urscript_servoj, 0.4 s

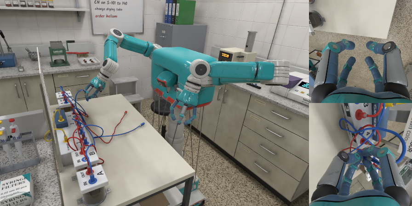R joints 110 30 -103 89 75 -67 143, 574 -68 177, 58 -13 -80, 42 -80 43, 4, tips 0 -2 120, 14 0 121, 0 15 121, -6 0 121. L joints 90 120 -78 134 -77 75 -101, 325 441 244, 30 1 -95, -67 -70 -22, 34, tips 0 24 123, 23 0 123, 0 -24 123, -23 0 123. Torso joints 505. Base. Camera 760 979 649, -45 -78 -44, -87 49 4
servoj([1.9201, 0.5286, -1.7940, 1.5484, 1.3092, -1.1765, 2.4988]) # right
rq_move(248) # right
set_thumb([0.000, -0.002, 0.120]) # right
set_index([0.014, 0.000, 0.121]) # right
set_middle([0.000, 0.015, 0.121]) # right
set_ring([-0.006, 0.000, 0.121]) # right
servoj([1.5784, 2.0950, -1.3618, 2.3337, -1.3514, 1.3039, -1.7643]) # left
rq_move(186) # left
set_thumb([0.000, 0.024, 0.123]) # left
set_index([0.023, 0.000, 0.123]) # left
set_middle([0.000, -0.024, 0.123]) # left
set_ring([-0.023, 0.000, 0.123]) # left
set_torso([0.505])
set_base([0.000, 0.000, 0.0000])

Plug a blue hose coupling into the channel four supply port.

servoj([1.8397, 0.6613, -1.7989, 1.6287, 1.2058, -0.8513, 2.1533]) # right
rq_move(255) # right
set_thumb([0.000, 0.019, 0.102]) # right
set_index([-0.017, 0.001, 0.096]) # right
set_middle([0.000, -0.018, 0.094]) # right
set_ring([0.027, 0.000, 0.089]) # right
servoj([1.5777, 2.0941, -1.3626, 2.3344, -1.3525, 1.3023, -1.7628]) # left
rq_move(185) # left
set_ring([-0.024, 0.000, 0.123]) # left
